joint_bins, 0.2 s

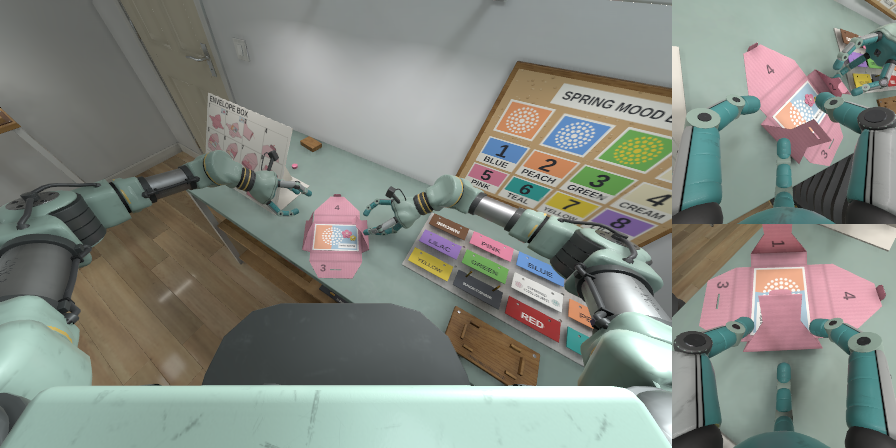R joints 59 44 -75 86 -83 59 -141, 525 -111 68, 5 77 -64, 84 -38 -39, 67, tips 0 -45 147, 34 20 147, -35 20 147. L joints 74 44 -90 83 -70 47 -92, 589 116 120, 20 -75 -63, -21 -66 72, 65, tips 0 46 147, 33 -18 146, -33 -19 147. Torso joints 392. Base. Head 0 52. Camera 102 0 620, 61 0 -79, 0 -100 0

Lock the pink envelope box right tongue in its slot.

127 128 128 127 129 128 126 90 128 133 127 128 128 127 129 127 127 122 141 134 133 132 141 96 90 128 122 128 128 128 128 128 128 128 128 128 128 128 128 128
